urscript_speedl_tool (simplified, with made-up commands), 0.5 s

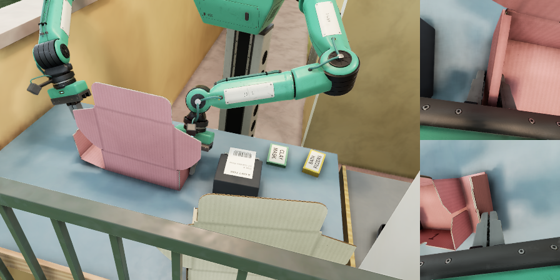R -350 589 799, 31 92 -24, -89 37 28, 1. L -28 660 695, -13 92 -37, -95 -1 31, 19. Base. Camera 1461, 3 62 78, 100 -6 0

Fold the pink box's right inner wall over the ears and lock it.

right: speedl(in_tool([0.003, -0.143, 0.063, 0.05, 0.02, 0.00]), a=5)
right: rq_move(92)
left: speedl(in_tool([0.000, -0.001, 0.000, 0.00, 0.00, 0.00]), a=5)
left: rq_move(211)
set_base([0.000, 0.000, 0.000])
